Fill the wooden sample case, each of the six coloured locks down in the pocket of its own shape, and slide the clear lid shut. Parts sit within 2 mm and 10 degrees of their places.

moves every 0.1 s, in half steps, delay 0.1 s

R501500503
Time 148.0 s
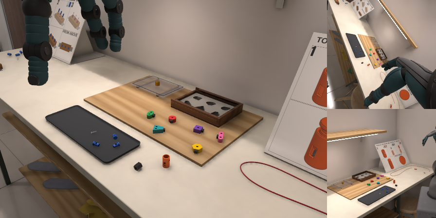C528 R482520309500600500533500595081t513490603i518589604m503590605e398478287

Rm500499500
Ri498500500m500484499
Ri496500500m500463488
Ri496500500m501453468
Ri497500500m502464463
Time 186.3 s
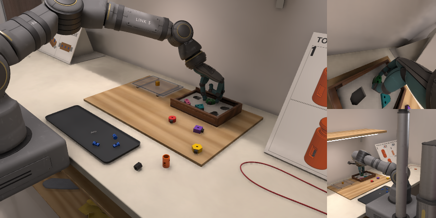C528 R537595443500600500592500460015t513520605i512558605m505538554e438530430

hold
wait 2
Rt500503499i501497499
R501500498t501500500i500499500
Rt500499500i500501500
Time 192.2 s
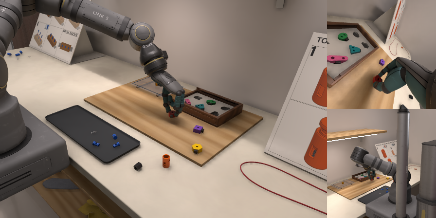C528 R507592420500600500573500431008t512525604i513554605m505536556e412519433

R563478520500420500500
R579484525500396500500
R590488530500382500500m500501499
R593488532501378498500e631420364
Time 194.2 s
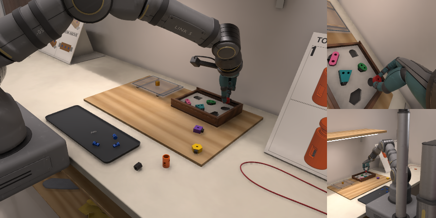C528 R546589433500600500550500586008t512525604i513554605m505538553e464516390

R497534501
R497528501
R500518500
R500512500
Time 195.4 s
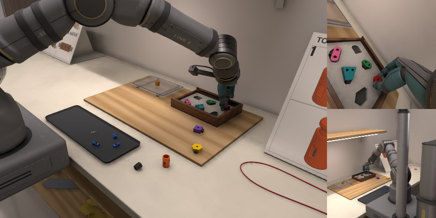C528 R546595434500600500552500586008t513525604i513554605m505538553e465518390

Rt501504499i501496499
Rt500499500i500501500
hold
Rt500498500i500502500
Rt500498500i500502500
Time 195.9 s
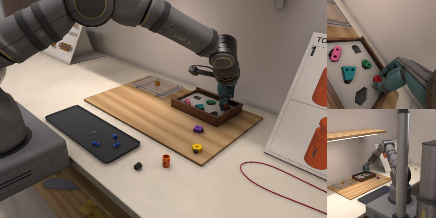C528 R546595434500600500552500586010t513523605i513555605m505538553e465518390

Rt500496500i500504500
hold
Rt499496500i499504500
hold
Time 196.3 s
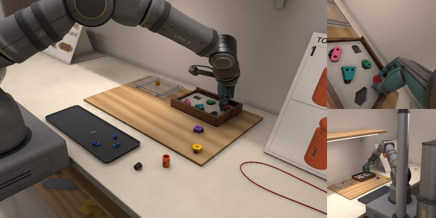C528 R546595434500600500552500586014t513521604i513557605m505538553e465518390

Ri499503500
R500498500t500498500i500503500
R500496500t500498500
R500490500
R500484500t500501500m500499509
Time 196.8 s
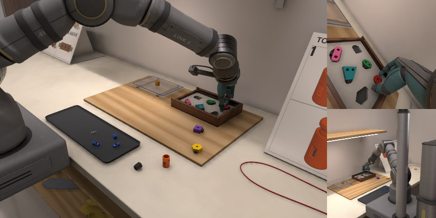C528 R546595433500600500552500586018t512518604i513561605m505538553e465518390

R500478500t501507499i501494499m500499508
R499472497500498500500t501510498i501491498m500500505
R489472477500482500500t501506499i501494499m500500501
R473474445500462500500t500498501i500502501m500500501
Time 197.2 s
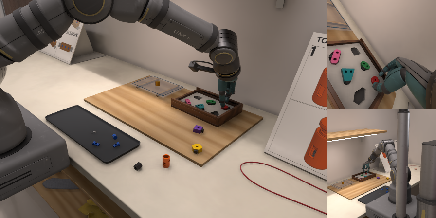C528 R545592433500600500551500586008t513525603i513555604m505537560e464517390

R453478408500436500500t499491502i499508502m500500502
R438478379500416500500
R430484363500402500500t500494500
R425488355500396500500
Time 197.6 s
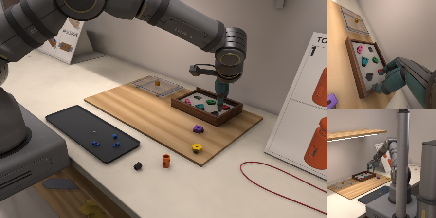C528 R538588419500600499520500598018t512518605i513561605m505536562e464514382

R423494351502394501500
R423500351501394503500
R433506369501406503500
R446510394499424502500
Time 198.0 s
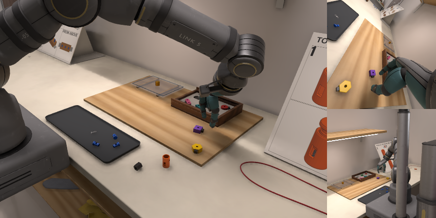C528 R527587396501600500464500593020t513516604i513562606m505537562e465514371

R464512433499452502500
R480512464499474502500
R492510486
R498506496
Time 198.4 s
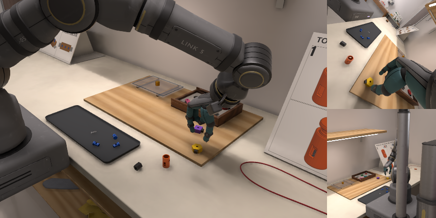C528 R521589385501600500440500580021t513516604i513562606m505537562e466516367

hold
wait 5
R501500503
hold
hold
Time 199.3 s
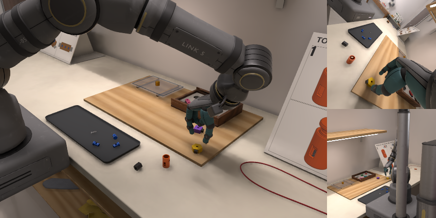C528 R521590385500600500439500580021t513516604i513562606m505537562e466516368

R499512502
R499524502499498502500
R499534502
R499538502
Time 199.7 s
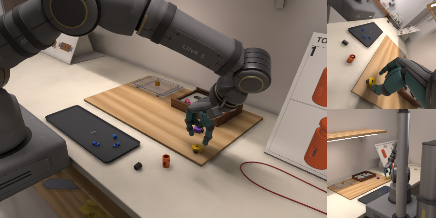C528 R521592385500600500439500579021t513516604i513562606m505537562e466517368

R499532502500500500500
R500524500t500503500i500496500
R500514500t500505500i500494500
Ri500494500
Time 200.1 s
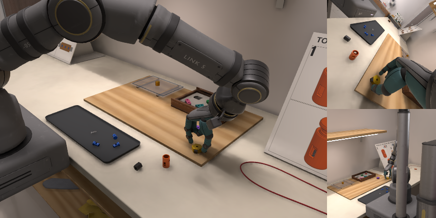C528 R521597386500600500439500579019t513517604i513560606m505537562e467519368

Rt500504500i500494500
Rt500504500i500494500
Ri501494500
Rt500501500i500496499
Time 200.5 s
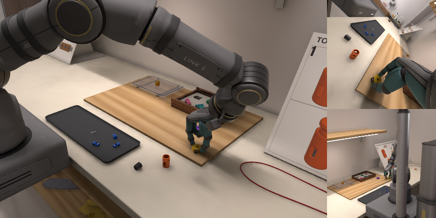C528 R521597385500600500439500579011t513522604i513554606m505537562e468519368

Rt500507498i501492497m500500499
Rt501512497i502488496m500500497
Rt501514496i502488496
R500498500t501515496i502487496m500500497
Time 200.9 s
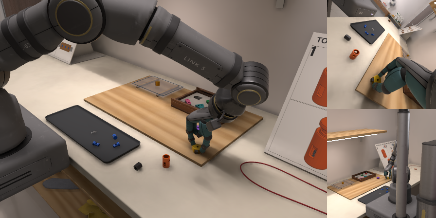C528 R521597385500600500439500579010t513522604i513552605m506537560e468519368

R500486500m500500497
R500474500
R499458502m500500497
R501450503500504500500
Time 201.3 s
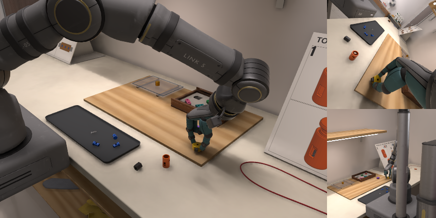C528 R521595385500600500439500579010t513523604i513553605m506537557e467519368

R504456512500524500500e484470507
R510468522500550500500m500500498
R514480534500582500500
R519486545500606500500
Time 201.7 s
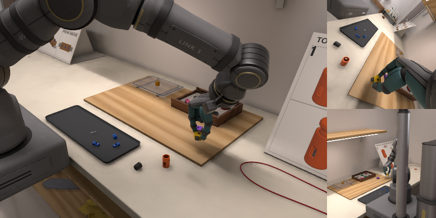C528 R522589388500600500457500590010t513523604i513553605m506537554e464512368

R521488550500622500500m500501498
R523488554500628500500
R523490554500630500500
R523492554500630500500
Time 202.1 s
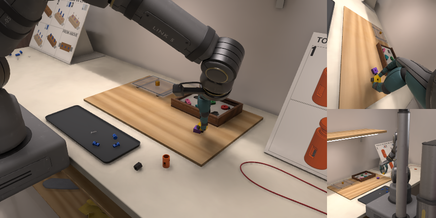C528 R525587396500600499514501599010t513523604i513553605m506538552e457504370

R521494553501632498500
R522496551501630498500
R519498549499620497500
R519498545498610499500
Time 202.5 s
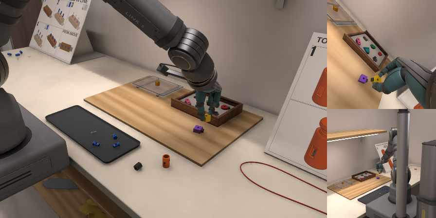C528 R528586404499600500576501565010t513523604i513553605m506538552e448495377

R519498545499602497500
R519498545499600497500e459530653
R522496544499600497500
R524494548498606496500
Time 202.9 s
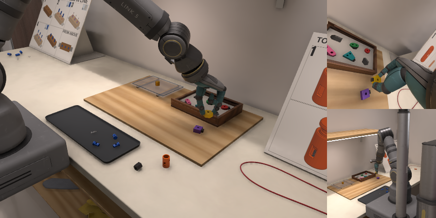C528 R530587410497600501599503514010t513523604i513553605m506538552e442496395

R527490552496616495500
R527490559494624494500
R525492562493628496500
R521500558495616497500
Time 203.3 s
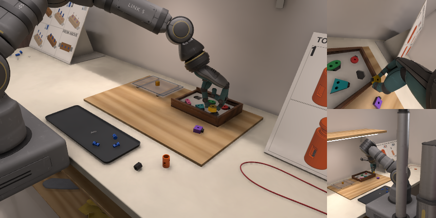C528 R535587418498600502588503452010t513523604i513553605m506538552e436512422

R514508546497596498500
R507512528497566498500
R503514514
hold
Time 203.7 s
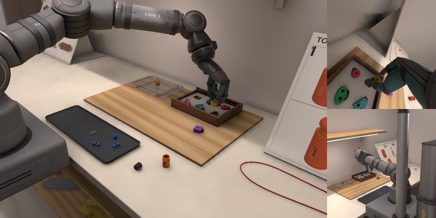C528 R537588425500600500554500416010t513523604i513553605m506538552e444532427

R500506500
hold
hold
hold
hold
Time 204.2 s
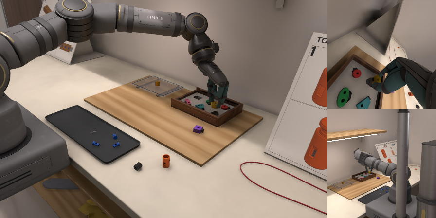C528 R537589425500600500551500414010t513523604i513553605m506538552e446534427

hold
hold
R501500498
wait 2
R502508497500498500500
R503516495500494500500
R503522495
R502524497
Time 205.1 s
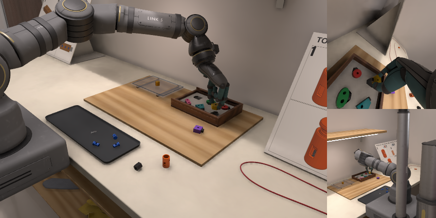C528 R537590425500600500552500415010t513523604i513553605m506538552e446534427

R501522498
R500520500
R500516500
R500512500
